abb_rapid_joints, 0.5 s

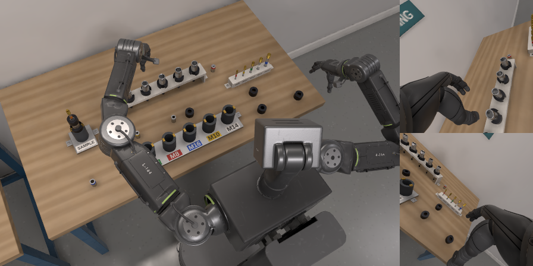R joints -56 61 83 128 85 -81 9, 329 -464 269, 0 0 -100, 100 0 0, 81, tips 13 -11 103, 20 89 104, 5 90 105, -8 34 56, -18 32 51. L joints 102 19 -103 57 104 -52 2, 689 67 264, -1 0 -100, -82 57 1, 44, tips 12 -12 105, 20 -67 105, 5 -68 105, -8 -34 56, -18 -33 50. Torso joints 773. Base. Camera -85 323 1284, 38 -26 -89, -48 -87 5
T_ROB_R: MoveAbsJ [-56.1,61.4,82.6,127.7,85.0,-81.0,9.3], vmax, fine, tool0;
T_ROB_R: g_MoveTo 80.6;
T_ROB_R: Set_thumb [12.7,-10.6,103.2];
T_ROB_R: Set_index [19.7,88.9,104.3];
T_ROB_R: Set_middle [5.2,89.6,105.3];
T_ROB_R: Set_ring [-8.5,33.5,55.9];
T_ROB_R: Set_little [-17.8,32.3,50.6];
T_ROB_L: MoveAbsJ [102.4,19.0,-103.1,56.8,103.6,-52.4,1.7], vmax, fine, tool0;
T_ROB_L: g_MoveTo 43.6;
T_ROB_L: Set_thumb [12.4,-11.6,104.5];
T_ROB_L: Set_index [19.6,-67.5,105.1];
T_ROB_L: Set_middle [5.2,-68.0,104.8];
T_ROB_L: Set_ring [-8.4,-33.9,55.5];
T_ROB_L: Set_little [-18.1,-32.9,50.3];
Set_torso [772.7];
Set_base [0.0,0.0,0.0];

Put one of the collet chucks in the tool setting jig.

T_ROB_R: MoveAbsJ [-56.1,61.3,82.7,127.7,85.1,-81.2,9.3], vmax, fine, tool0;
T_ROB_R: Set_thumb [12.5,-10.3,103.3];
T_ROB_R: Set_index [19.8,89.0,104.3];
T_ROB_R: Set_middle [5.3,89.6,105.3];
T_ROB_R: Set_ring [-8.5,33.6,55.8];
T_ROB_R: Set_little [-17.4,32.4,50.8];
T_ROB_L: MoveAbsJ [92.0,18.6,-100.1,50.3,108.0,-48.1,-18.1], vmax, fine, tool0;
T_ROB_L: g_MoveTo 44.8;
T_ROB_L: Set_thumb [12.7,-10.1,104.4];
T_ROB_L: Set_index [19.6,-67.9,105.1];
T_ROB_L: Set_middle [5.2,-68.6,104.8];
T_ROB_L: Set_ring [-8.4,-33.9,55.7];
T_ROB_L: Set_little [-18.2,-32.4,49.6];
